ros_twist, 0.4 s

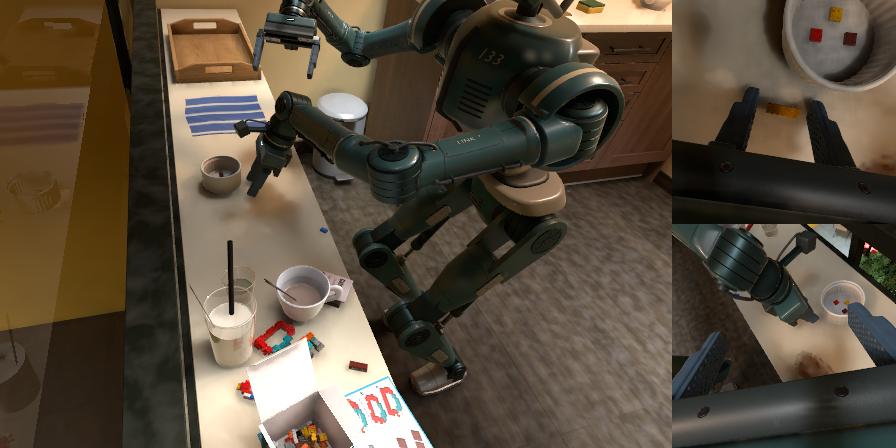R 444 -207 231, 34 75 -56, 91 -41 -1, 110. L 536 -82 17, 41 -6 -91, -13 -99 0, 45. Camera 665 751 666, -29 -69 -67, -95 29 10

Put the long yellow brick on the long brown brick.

right_twist: {linear: {x: 0.000, y: 0.000, z: 0.000}, angular: {x: 0.00, y: 0.00, z: 0.00}}
right_gripper: {position: 0.110}
left_twist: {linear: {x: 0.001, y: 0.000, z: -0.001}, angular: {x: 0.00, y: 0.00, z: 0.00}}
left_gripper: {position: 0.026}
